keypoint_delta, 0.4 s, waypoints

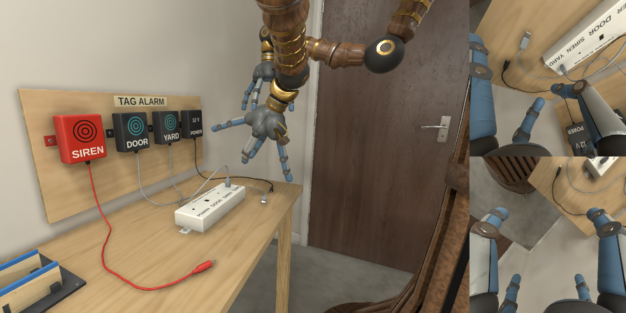R 134 11 973, -3 100 -1, -84 -2 54, 195, tips 0 -110 179, 109 0 179, 0 109 179, -109 0 179. L 43 164 703, -38 85 36, -46 16 -87, 25, tips 0 22 178, 143 0 160, 0 -23 178, -146 0 157. Base. Camera 302, 0 23 97, 100 1 0

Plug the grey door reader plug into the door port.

R501500499 L507498507510507490541528464t500500500i503500497m500500500r499500500 B500500500
